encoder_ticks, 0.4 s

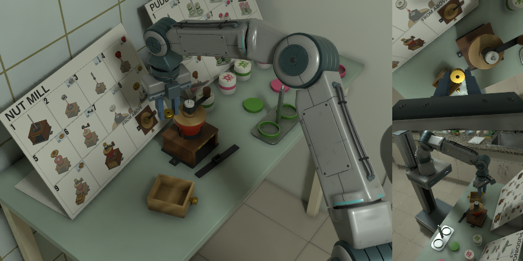R joints 28 50 43 71 -33 71 -151, 679 -57 190, 0 0 -100, -24 -97 0, 29. Torso joints 545. Camera -113 550 1095, 54 -47 -70, -67 -74 -1
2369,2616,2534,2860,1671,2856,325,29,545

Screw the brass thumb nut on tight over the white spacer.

2426,2637,2559,2775,1654,2922,210,0,545
